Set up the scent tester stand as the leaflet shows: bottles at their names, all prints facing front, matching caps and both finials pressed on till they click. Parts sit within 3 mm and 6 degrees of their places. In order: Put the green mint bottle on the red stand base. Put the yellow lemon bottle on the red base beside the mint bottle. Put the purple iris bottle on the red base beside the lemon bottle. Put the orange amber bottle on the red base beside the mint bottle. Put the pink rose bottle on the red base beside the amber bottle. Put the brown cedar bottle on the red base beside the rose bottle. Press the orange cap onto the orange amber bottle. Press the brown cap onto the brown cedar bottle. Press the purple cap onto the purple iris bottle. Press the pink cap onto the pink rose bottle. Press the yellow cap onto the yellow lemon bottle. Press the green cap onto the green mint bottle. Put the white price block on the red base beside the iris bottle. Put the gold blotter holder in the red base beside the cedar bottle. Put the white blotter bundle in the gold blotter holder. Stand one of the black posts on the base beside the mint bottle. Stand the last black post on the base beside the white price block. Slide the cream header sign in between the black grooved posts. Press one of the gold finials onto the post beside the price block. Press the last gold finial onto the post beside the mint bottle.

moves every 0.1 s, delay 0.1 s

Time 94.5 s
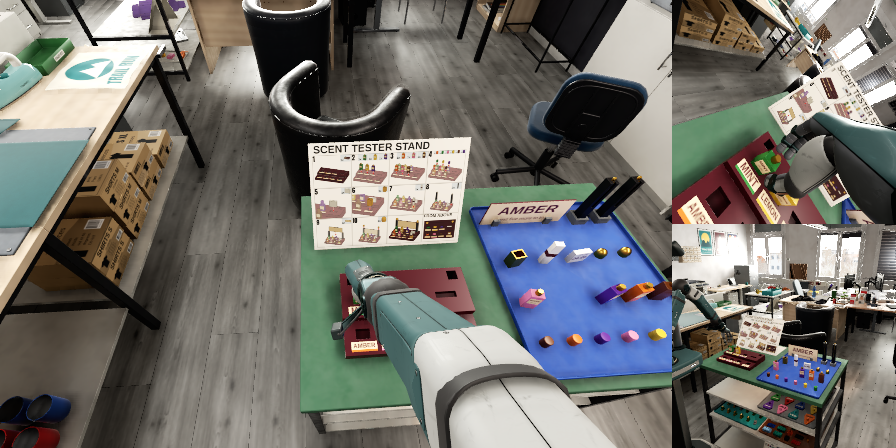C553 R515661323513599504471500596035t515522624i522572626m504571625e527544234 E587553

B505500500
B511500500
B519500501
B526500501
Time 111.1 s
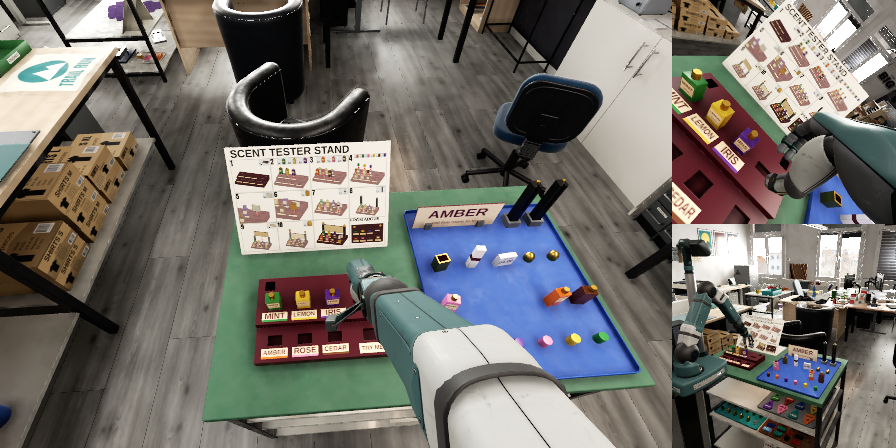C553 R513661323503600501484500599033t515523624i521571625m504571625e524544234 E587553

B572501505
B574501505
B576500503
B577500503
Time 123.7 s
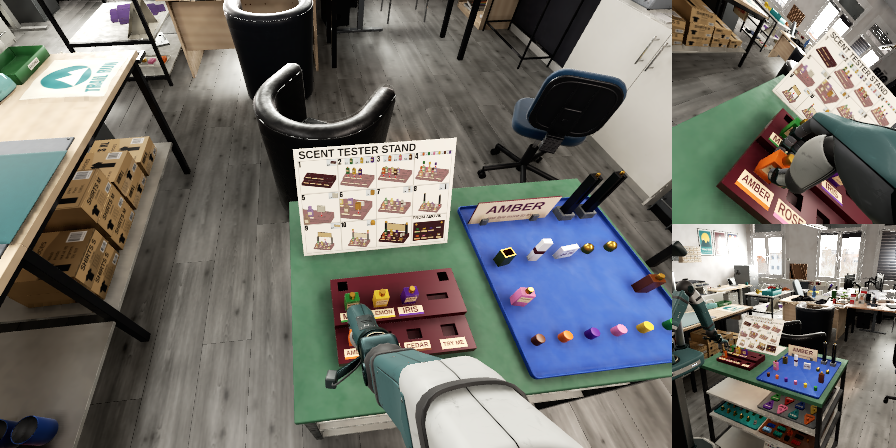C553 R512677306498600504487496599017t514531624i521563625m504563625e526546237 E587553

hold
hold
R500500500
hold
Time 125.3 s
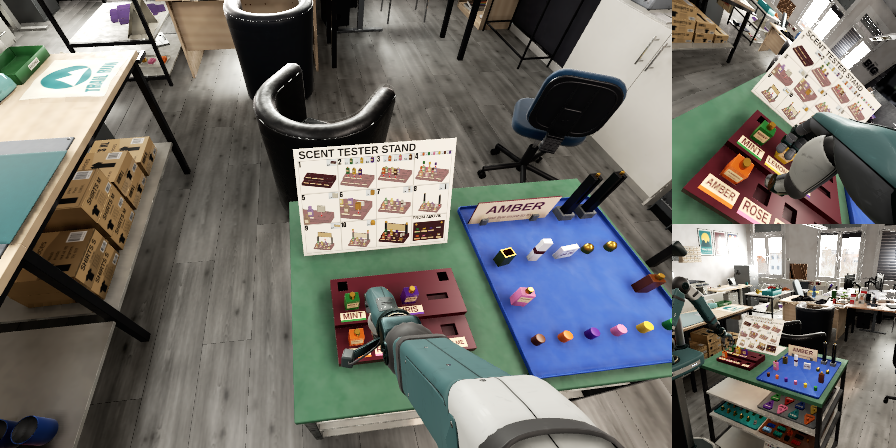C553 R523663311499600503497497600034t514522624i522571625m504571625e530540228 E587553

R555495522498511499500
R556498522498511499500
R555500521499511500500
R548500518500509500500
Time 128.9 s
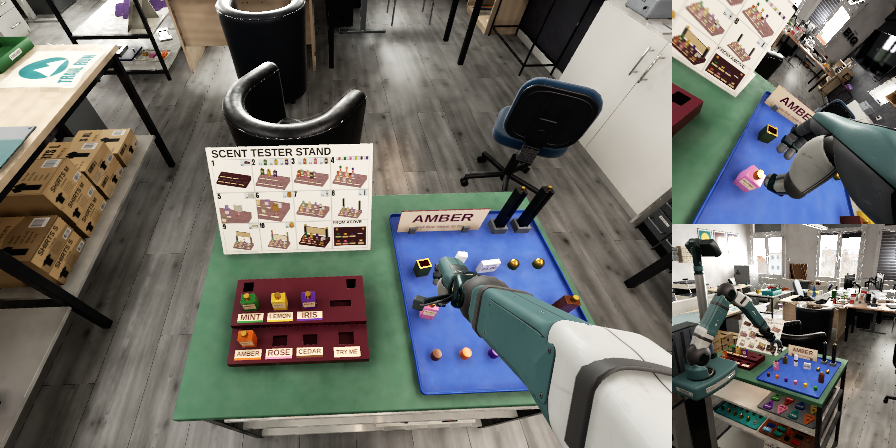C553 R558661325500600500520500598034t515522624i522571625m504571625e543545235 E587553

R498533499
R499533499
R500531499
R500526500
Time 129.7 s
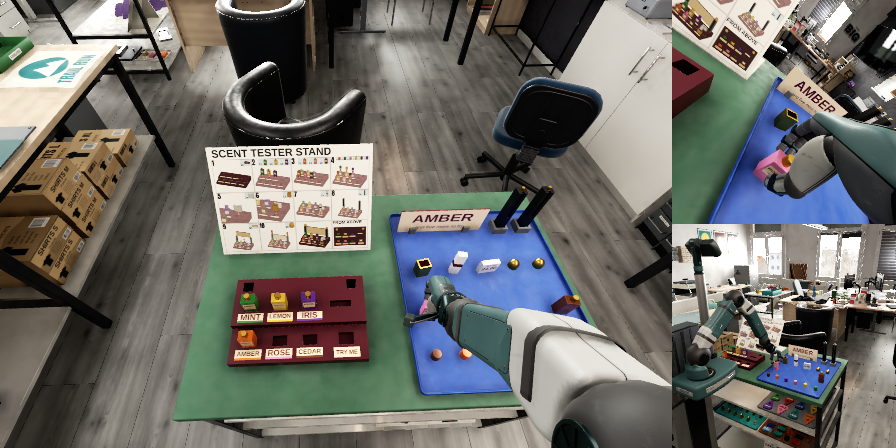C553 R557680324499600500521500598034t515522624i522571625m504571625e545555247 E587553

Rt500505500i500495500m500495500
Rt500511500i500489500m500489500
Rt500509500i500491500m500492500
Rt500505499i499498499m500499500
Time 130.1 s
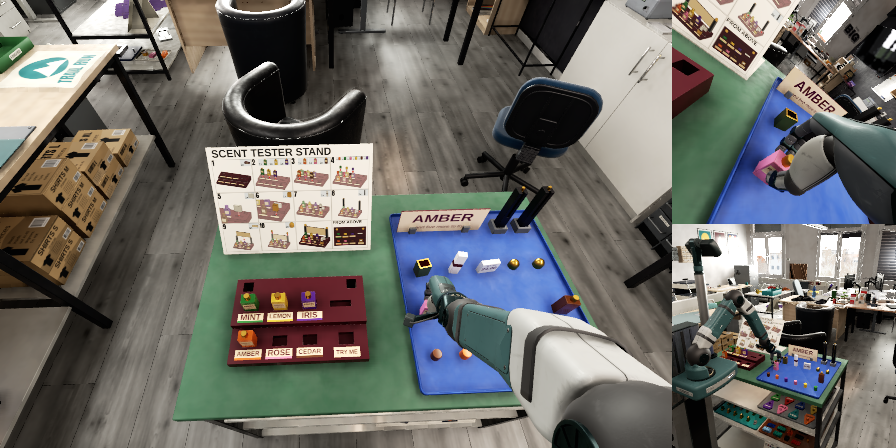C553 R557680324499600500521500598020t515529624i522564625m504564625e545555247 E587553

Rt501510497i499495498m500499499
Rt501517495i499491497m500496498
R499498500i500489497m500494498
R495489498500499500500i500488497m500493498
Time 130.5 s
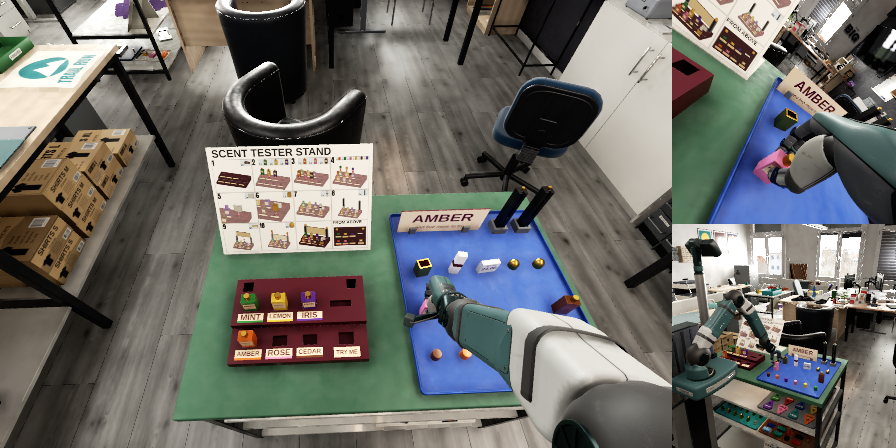C553 R557680324499600500521500598017t515532624i521564625m504565625e545554247 E587553

R488478495500498500500t502515495
R474473488500495500500
R461473482500493500500
R454474481500491500500
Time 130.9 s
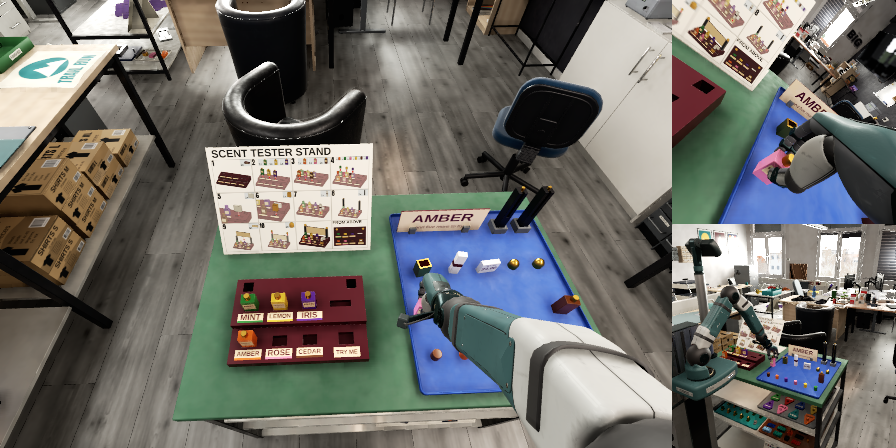C553 R550672321499600500516500599017t515531624i522563625m504564625e542549241 E587553

R453474480500490500500
R452475480499489500500
R453475481499490500500
R460479484499491500500
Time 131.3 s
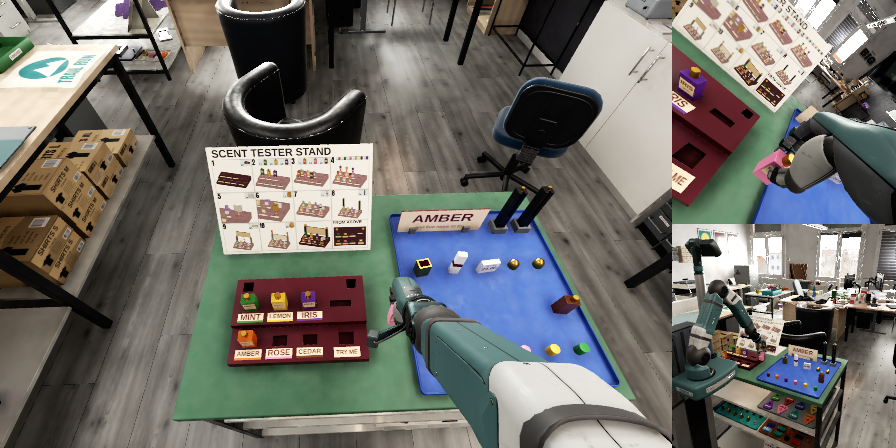C553 R531661313500600500502500600017t515531624i522563625m504564625e534541229 E587553

R470485488499493500500
R482492493
R492497498500499501500
hold
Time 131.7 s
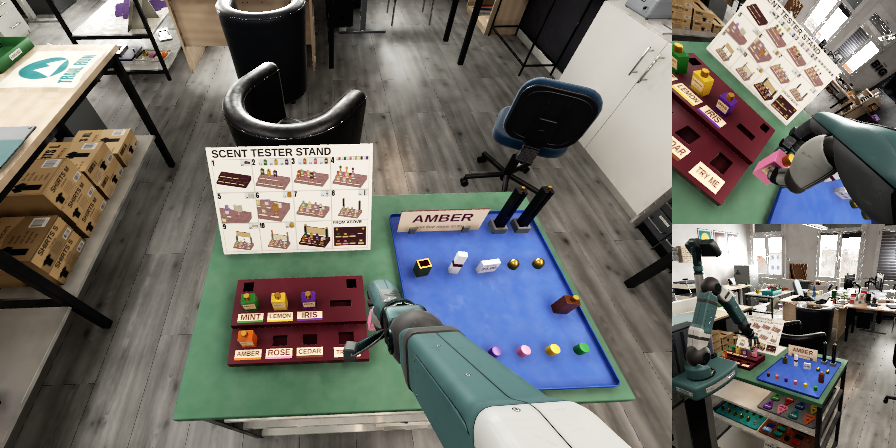C553 R522655309500600500494500600017t515531624i522563625m504564625e531537222 E587553

hold
hold
hold
B497500500
B487500499
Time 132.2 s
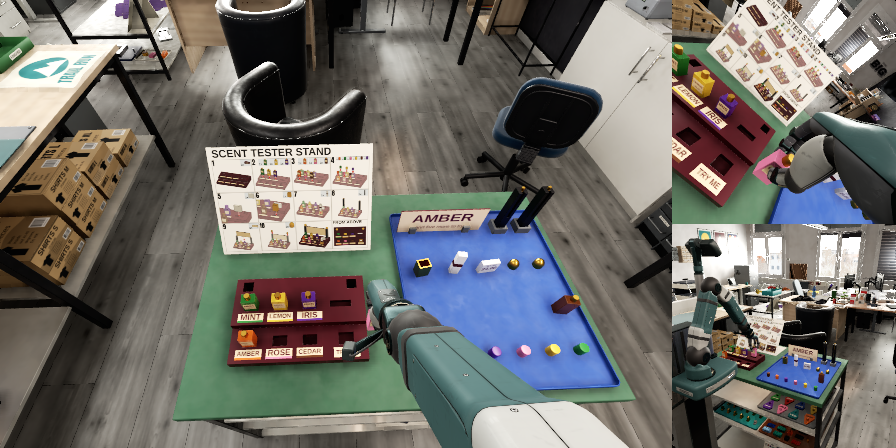C553 R521656309499600500494500600017t515531624i522563625m504564625e530537222 E587553

B474500498
B460500498
B449500497
B441500496
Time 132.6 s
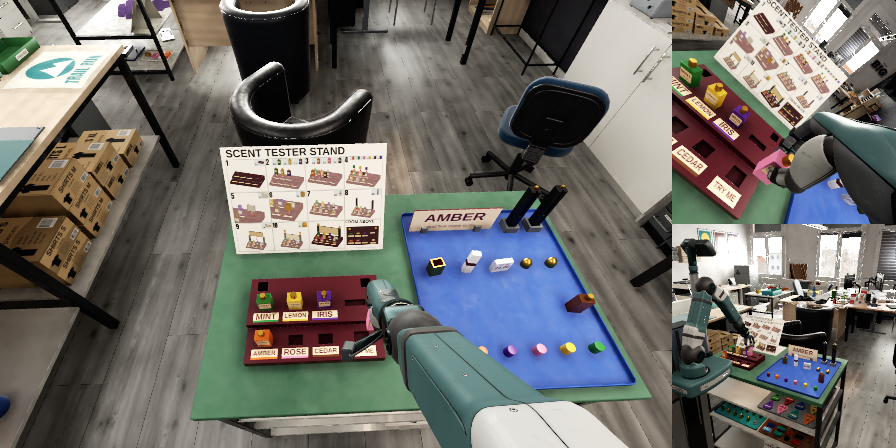C553 R521656309499600500494500600017t515531624i522563625m504564625e533537222 E587553

B437500496
B436500496
B438500496
B444500496
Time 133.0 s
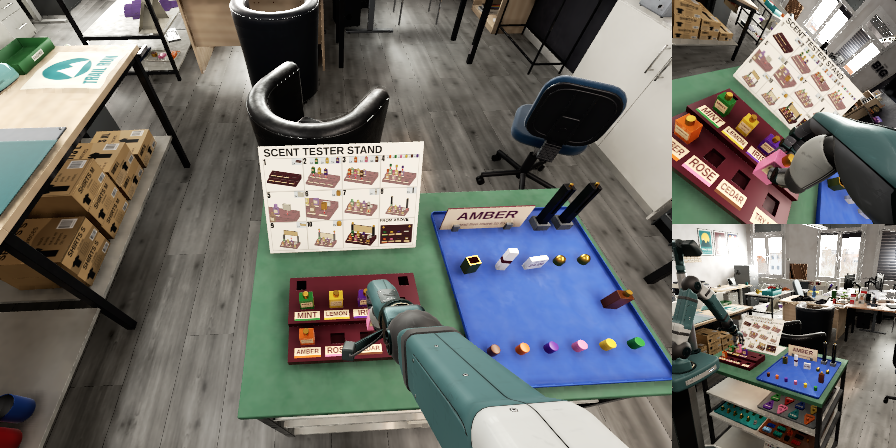C553 R521656309499600500494500600017t515531624i522563625m504564625e531537222 E587553

B453500497
B464500498
B478500499
hold
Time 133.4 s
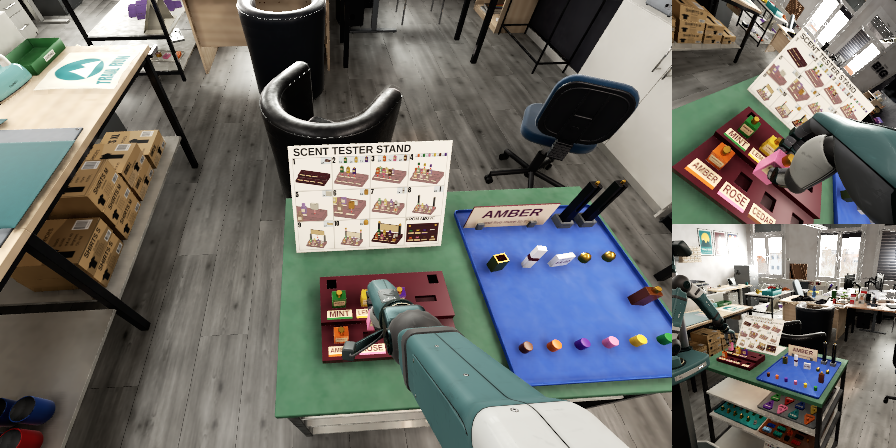C553 R522655309500600500494500600017t515531624i522563625m504564625e532537222 E587553

hold
hold
hold
hold
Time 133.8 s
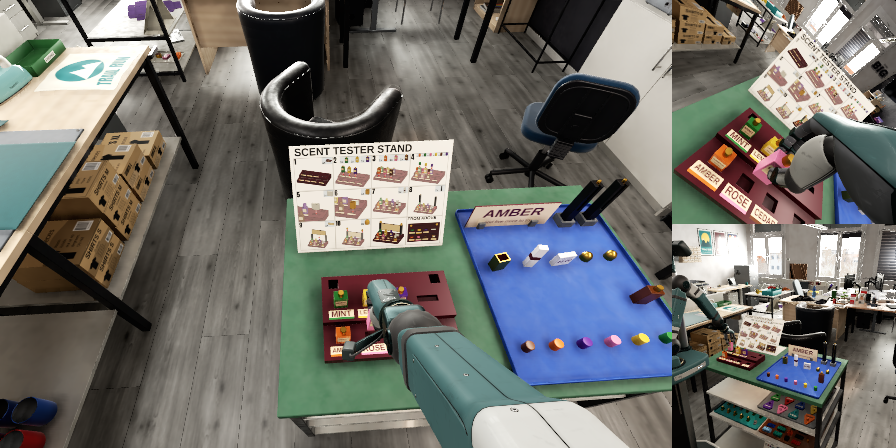C553 R521656309499600500494500600017t515531624i522563625m504564625e531537222 E587553

hold
hold
hold
R501513500501500500500
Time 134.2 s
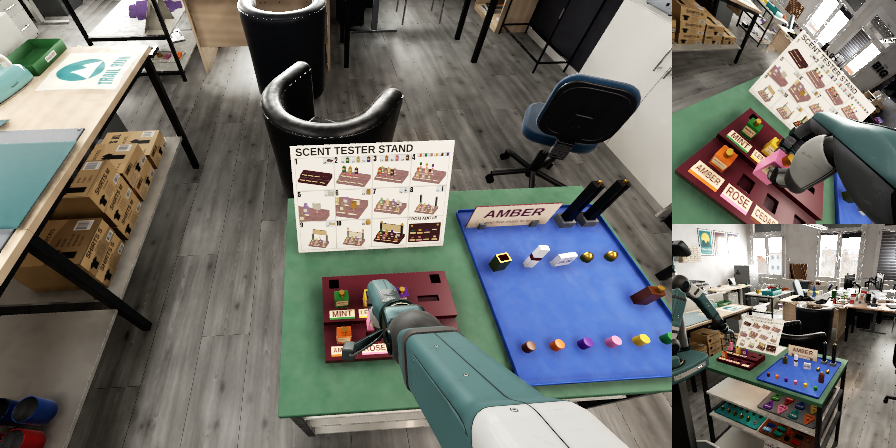C553 R521656309499600500494500600017t515531624i522563625m504564625e531537222 E587553

R503527499502500500500
R503534499
R503531500502500500500
R502524499
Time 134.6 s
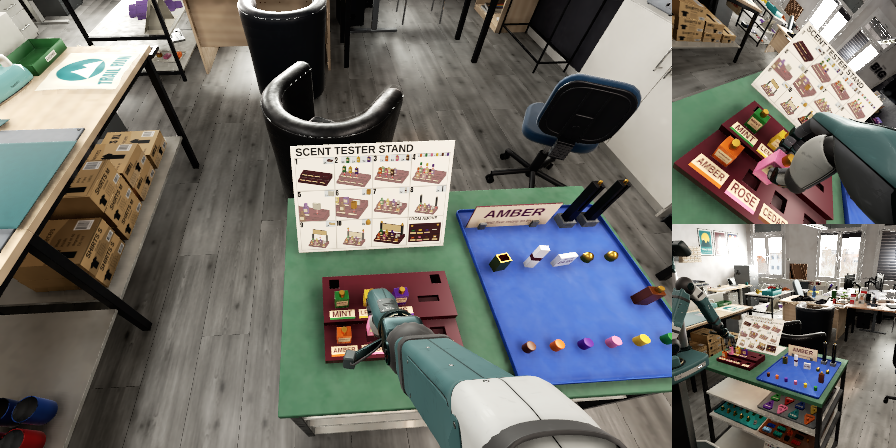C553 R522666309500600501495499600017t515531624i522563625m504564625e531540228 E587553

R501517499
R500512499
R500508500
hold
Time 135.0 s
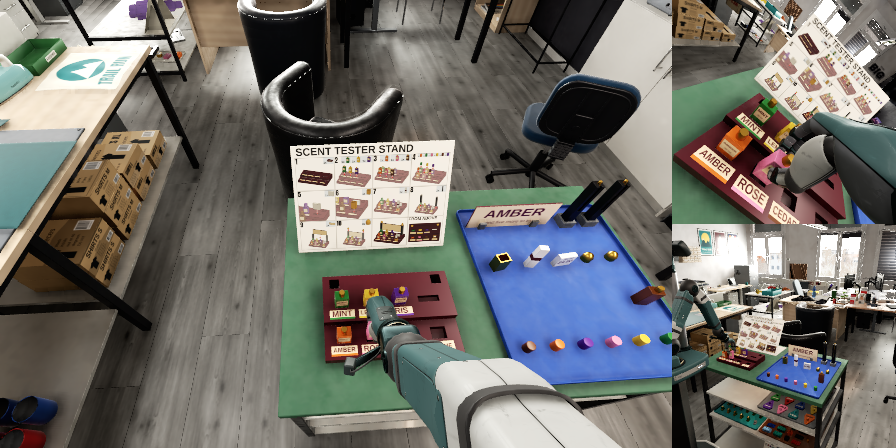C553 R522673309500600503495497600017t515531624i522563625m504564625e530544235 E587553

hold
hold
R501501499
R501503499
R501505500500500500500
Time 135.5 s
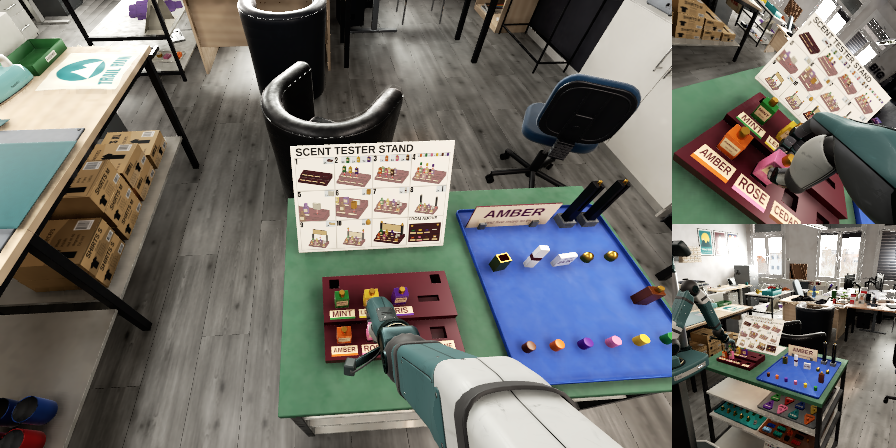C553 R522674309500600503495497600017t515531624i522563625m504564625e530545236 E587553

R500506500
R500506500
R500505500
R500505500
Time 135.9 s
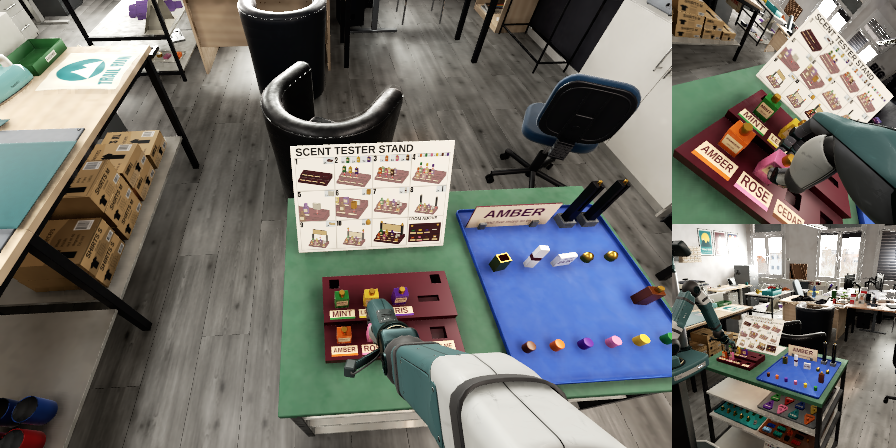C553 R523676309500600503495497600017t515531624i522563625m504564625e530546238 E587553

R500505500
R500505500
hold
hold
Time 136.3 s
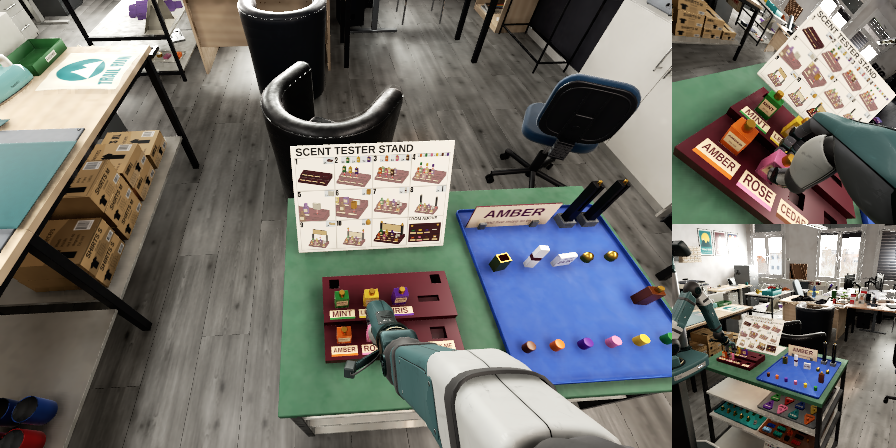C553 R523678309500600503495497600017t515531624i522563625m504564625e530548240 E587553

Rt500515495i499489496m500494497
hold
Rt500510498i499493498m500496499
Rt501502500i500499500m500499500
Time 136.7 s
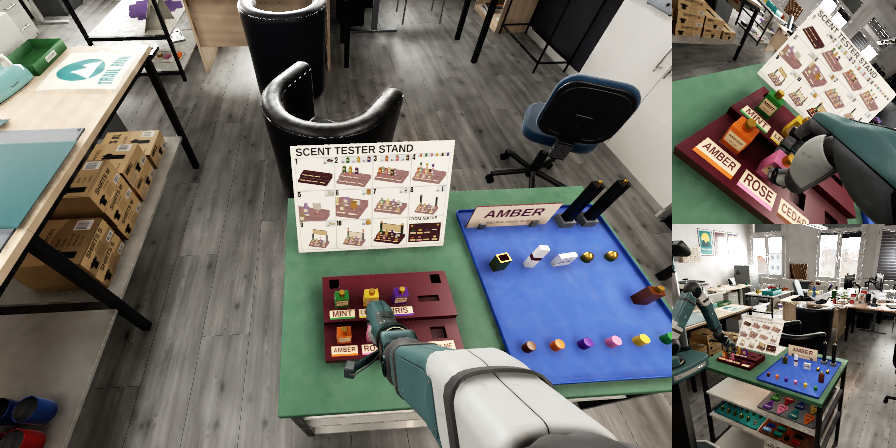C553 R523678309500600503495497600017t515531624i521562625m504563625e530548240 E587553

R500499499t501499500i500502500m500502500
R500499499t501497500i501504500m500504500
R500494500t500494500i500508500m500507500
R500482500t500493500i500507500m500506500
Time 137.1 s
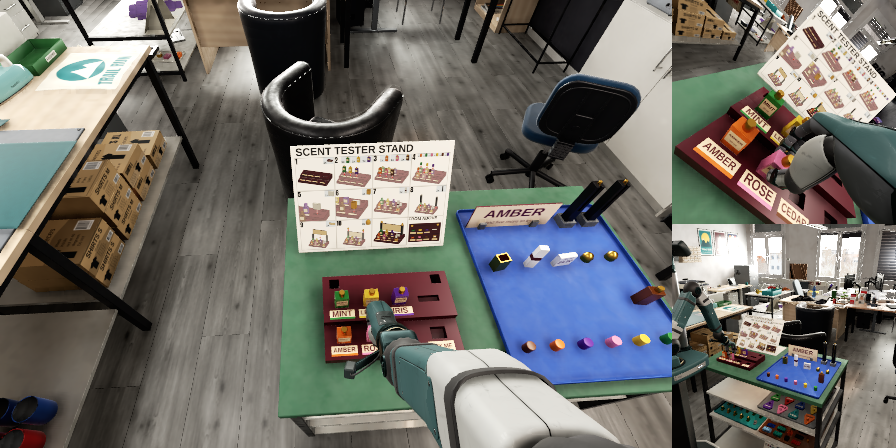C553 R523678309500600503495497600021t515529624i522565625m504565625e530547239 E587553

R505472501500500499500t500495500
R516468504500501498500t500498500i500501500
R529470509500503497500
R541477513500504496500
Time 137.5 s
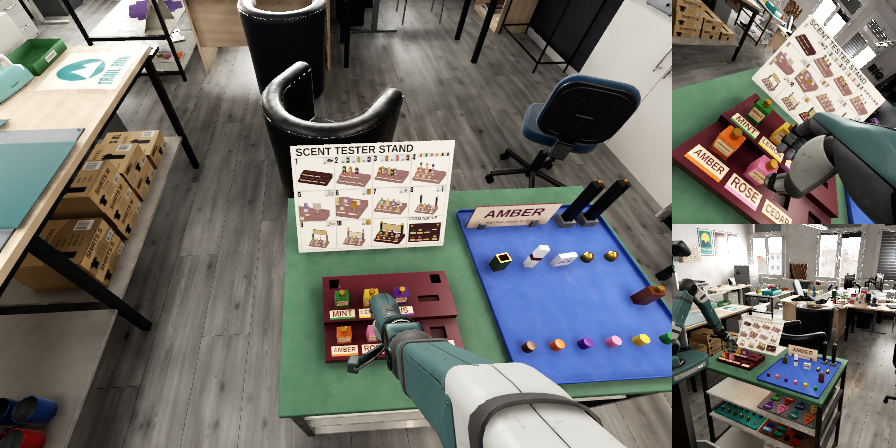C553 R525668309501600503495497600034t515523624i522572625m504571625e532542232 E587553

R548485515500504495500
R552493515499504495500
R553499515499504495500
R554505515499504494500
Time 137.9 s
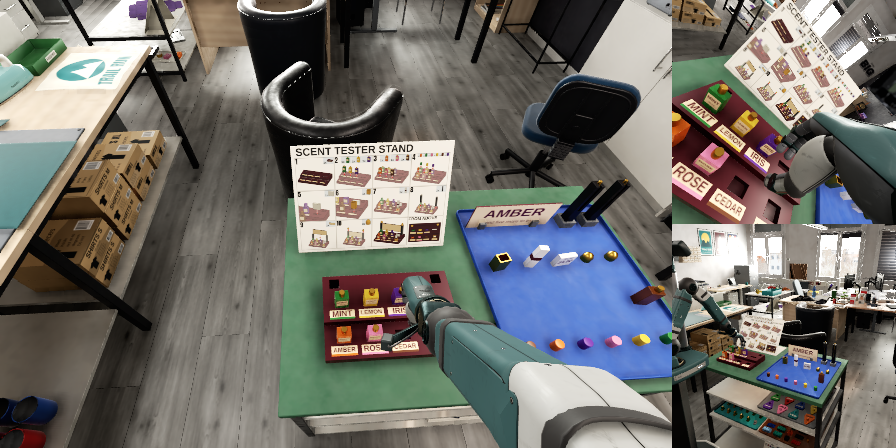C553 R546661316508600502502498600034t515522624i522571625m504571625e539542231 E587553

R554509515499503494500
R553511515499503494500
R549511514499502495500
R540509511500502496500
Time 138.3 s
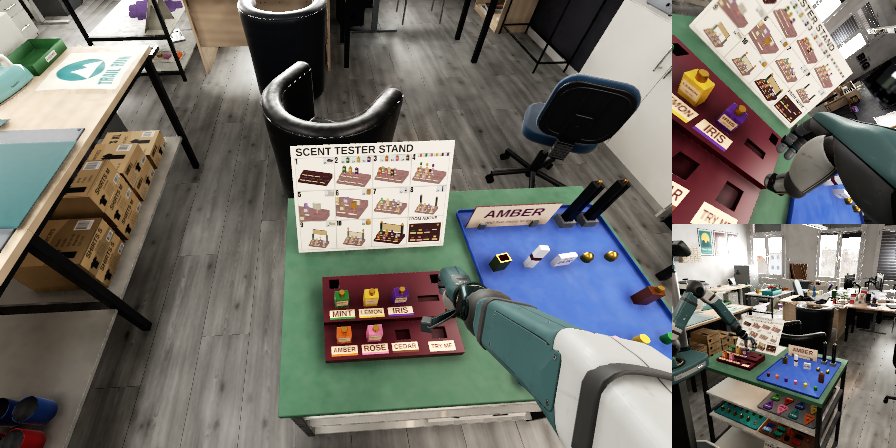C553 R567665322516599499506500600034t515522624i522571625m504571625e547548238 E587553

R527506506500501497500
R514503502
hold
hold
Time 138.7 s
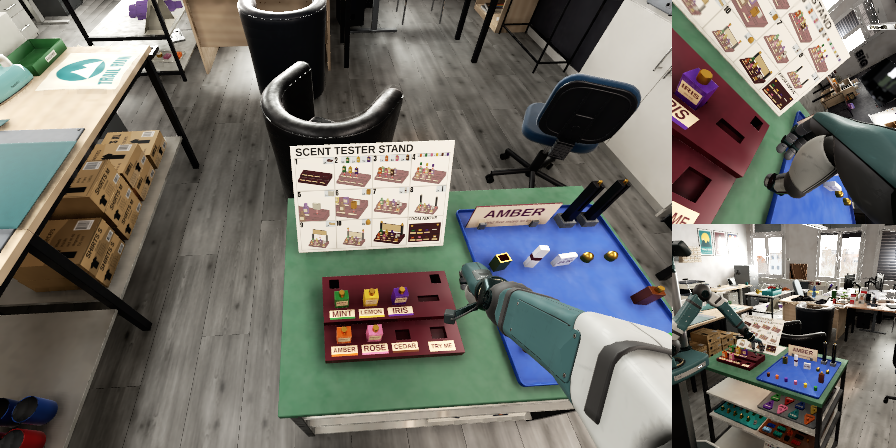C553 R577667325519598499507500600034t515522624i522571625m504571625e550550240 E587553

hold
B501500500
B506500500
B515500500
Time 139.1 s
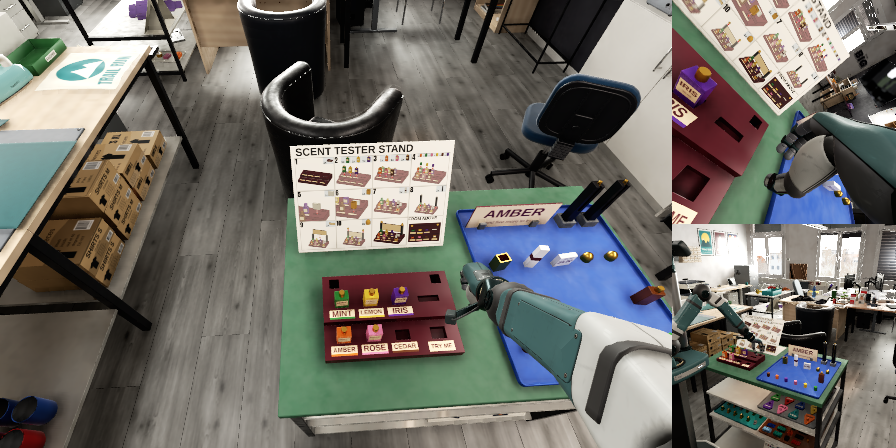C553 R577667325519598499507500600034t515522624i522571625m504571625e550550240 E587553

B524500500
B533500501
B541500501
B548500501
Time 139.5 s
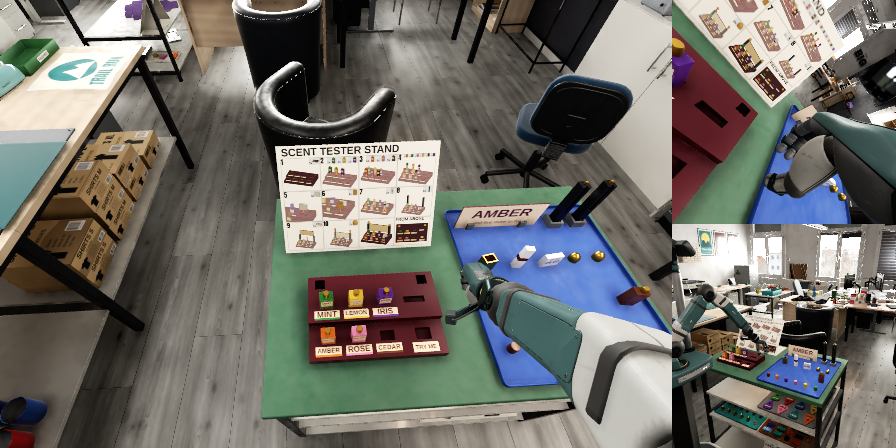C553 R577667325519598499507500600034t515522624i522571625m504571625e548550240 E587553

B555500500
B561500500
B566500501
B569500501
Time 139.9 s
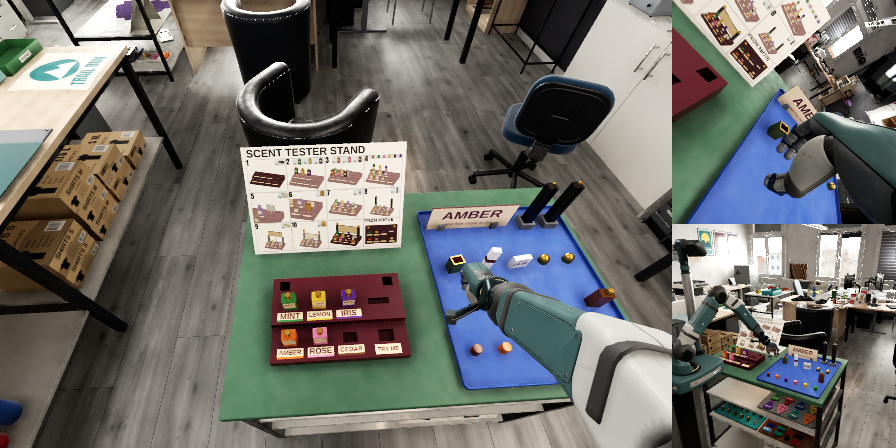C553 R577667325519598499507500600034t515522624i522571625m504571625e547550240 E587553

B572500501
B574500500
B574500500
B572500500
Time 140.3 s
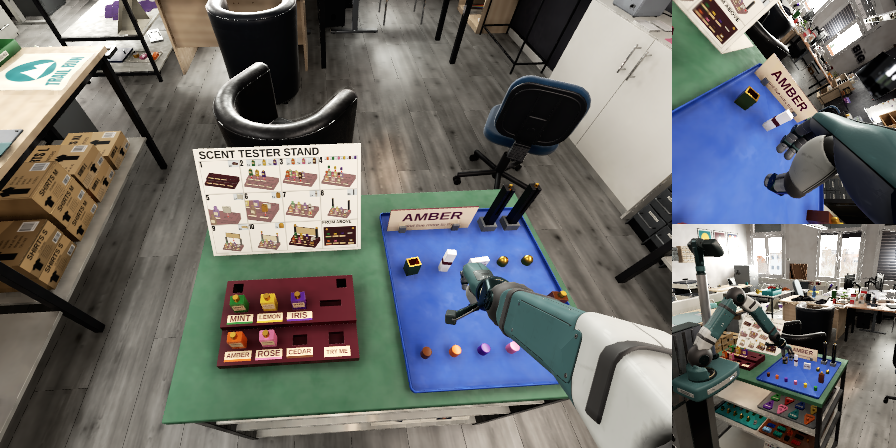C553 R577667325519598499507500600034t515522624i522571625m504571625e546550240 E587553

B570500501
B567500500
B563500500
B558500500
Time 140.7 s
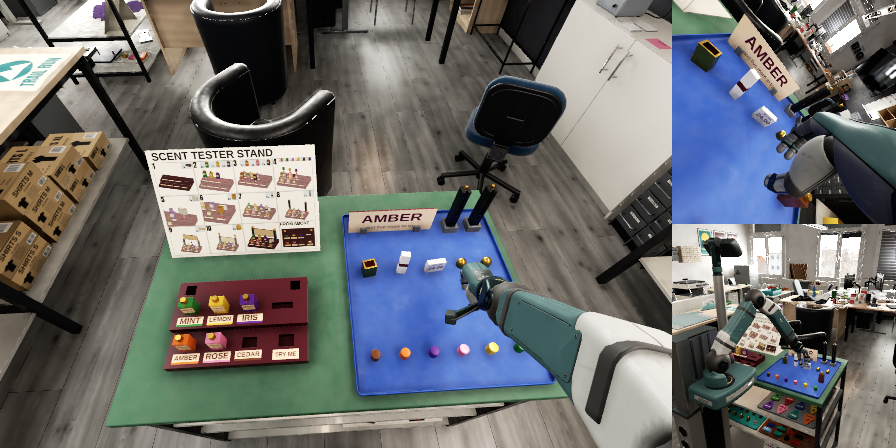C553 R577667325519598499507500600034t515522624i522571625m504571625e550550240 E587553

B551500501
B544500500
B536500500
B528500500
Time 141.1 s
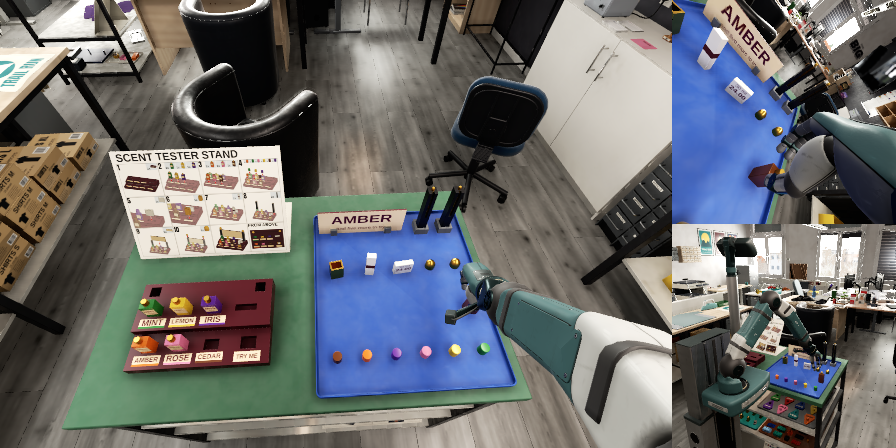C553 R577667325519598499507500600034t515522624i522571625m504571625e550550240 E587553

B519500500
B510500500
hold
hold
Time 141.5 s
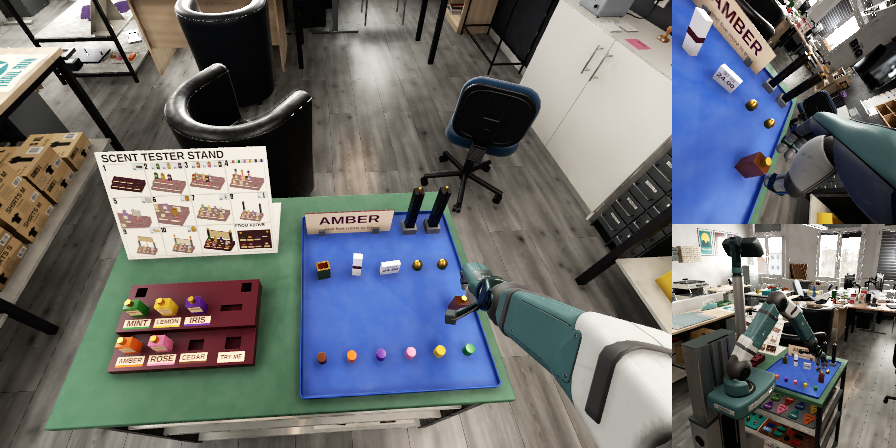C553 R577667325519598499507500600034t515522624i522571625m504571625e549550240 E587553

hold
R501500500
hold
hold
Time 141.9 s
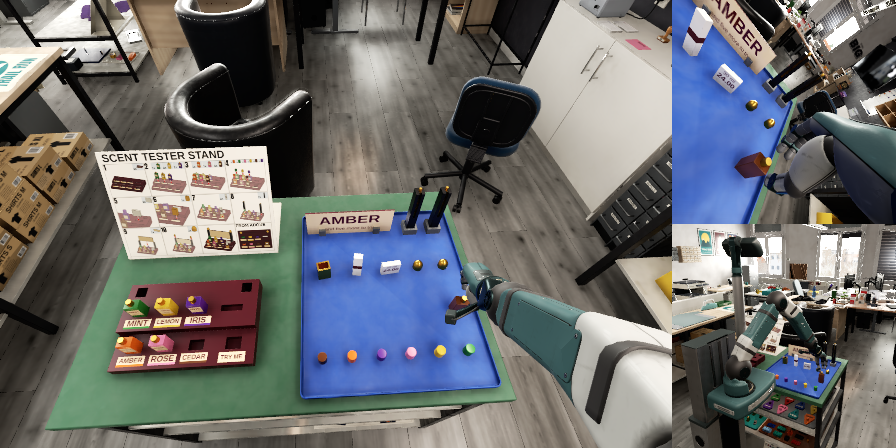C553 R577667325519598499507500600034t515522624i522571625m504571625e550550240 E587553

R499500500
R498504503500499500500
R496509506500498500500
R496514506
R498516503
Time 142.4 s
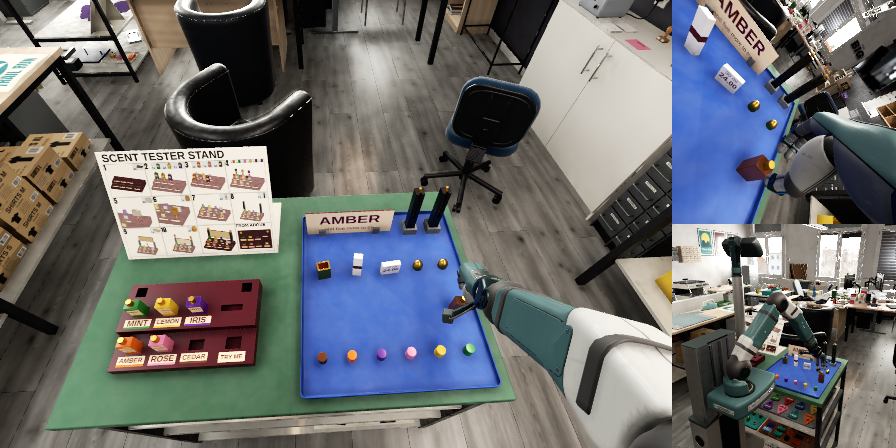C553 R576670326519598499506500600034t515522624i522571625m504571625e550551242 E587553

R500519500
R500519499
R500517500
R500513500
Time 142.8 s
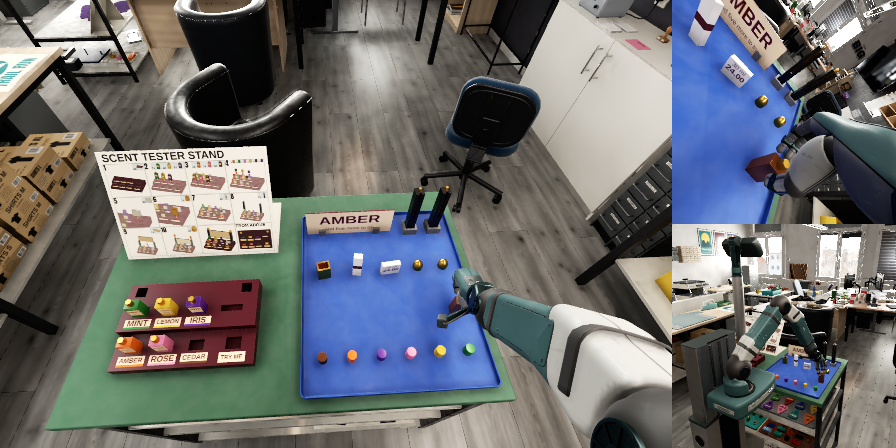C553 R576678327519598499506500600034t515522624i522571625m504571625e551556247 E587553

R500507500
hold
hold
Rt500507500i499494500m500495500
Rt500512500i499488500m500488500
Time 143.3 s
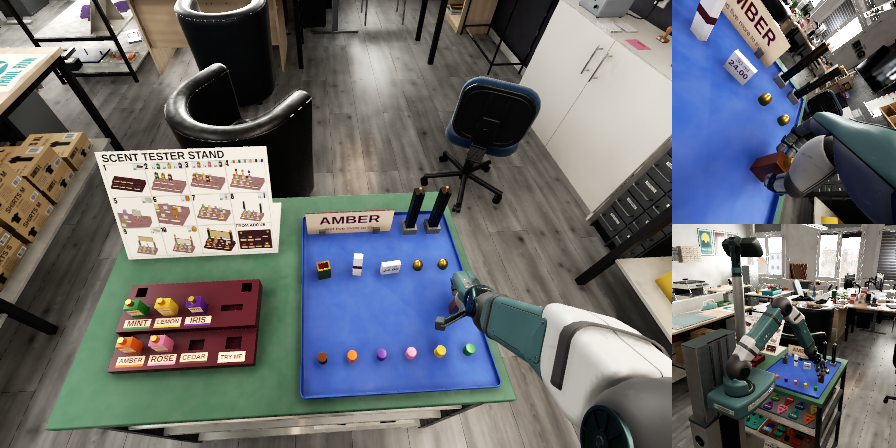C553 R576680327519598499506500600033t515523624i522571625m504571625e552557248 E587553

Rt500506500i500494500m500494500
Rt500506499i500497499
Rt501512496i500494497m500499498
Rt502518494i499489496m500496498
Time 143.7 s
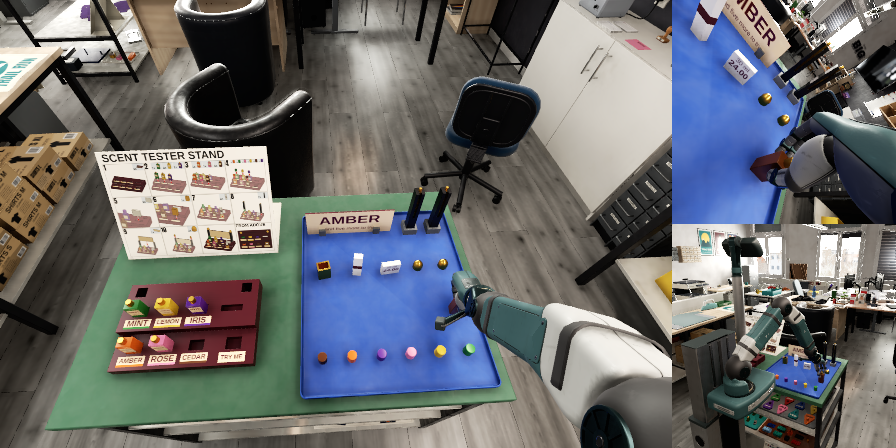C553 R576680327519598499506500600018t515531624i521564625m504565625e552557248 E587553

R500499499m500495498
R500491500499504503500m500494498
R501483500498509507500t501515495
R503480501496516512500
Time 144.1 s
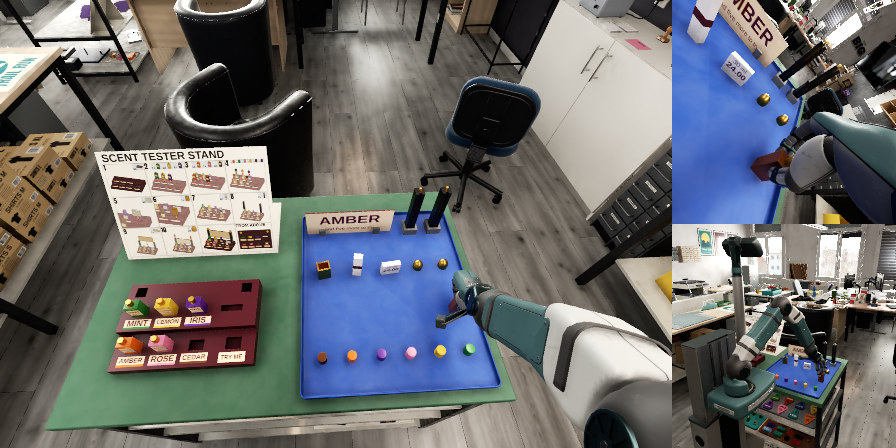C553 R576678327516599497509501600017t516532624i520564625m504564625e552557247 E587553

R503484501494522516500
R504486502493525518500
R504486501493527517500
R504486500493527516500
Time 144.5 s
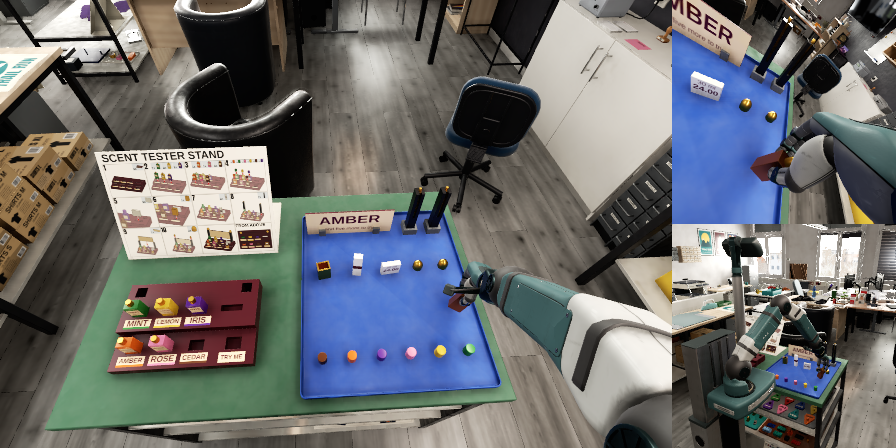C553 R576671327491599488538515591017t515532624i520564625m504564625e552555245 E587553

R503486500493528515500
R503487500492528514500
R503488499491528513500
R503487499491529512500
